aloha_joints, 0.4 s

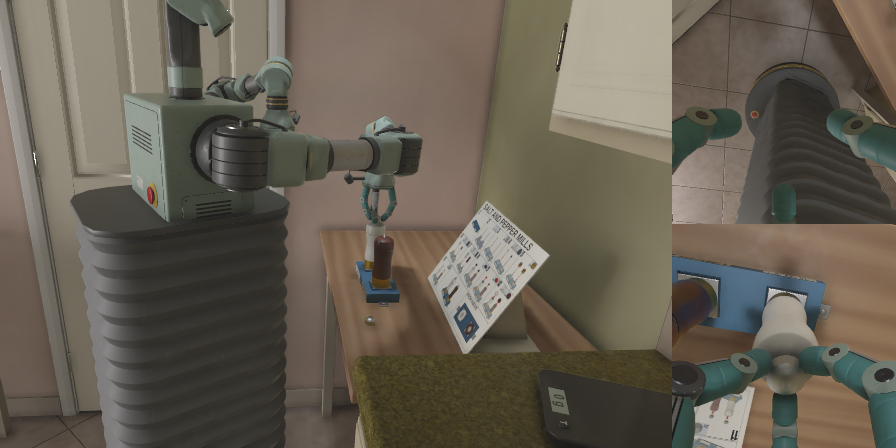R joints 87 3 -88 66 -129 110 167, 562 32 186, 0 0 -100, 76 65 0, 23, tips 0 -18 146, 18 10 146, -18 11 147. L joints 97 51 -71 133 -118 132 3, 343 218 326, 0 0 -100, 82 -57 0, 65, tips 0 40 146, 35 -20 146, -35 -20 146. Torso joints 439. Base. Camera -281 -954 605, 55 77 -33, 82 -57 4
[1.694, 0.885, -1.231, 2.330, -2.054, 2.298, 0.054, 0.46, 0.000, 0.040, 0.146, 0.035, -0.020, 0.146, -0.035, -0.020, 0.146, 1.520, 0.046, -1.540, 1.151, -2.249, 1.918, 2.914, 0.16, 0.000, -0.018, 0.146, 0.018, 0.010, 0.146, -0.018, 0.011, 0.147, 0.439, 0.000, 0.000, 0.000]

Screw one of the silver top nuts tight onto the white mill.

[1.694, 0.885, -1.232, 2.330, -2.054, 2.298, 0.054, 0.46, 0.000, 0.041, 0.147, 0.035, -0.020, 0.146, -0.036, -0.021, 0.146, 1.520, 0.045, -1.541, 1.151, -2.249, 1.918, 2.914, 0.24, 0.000, -0.025, 0.146, 0.021, 0.012, 0.146, -0.022, 0.013, 0.147, 0.439, 0.000, 0.000, 0.000]
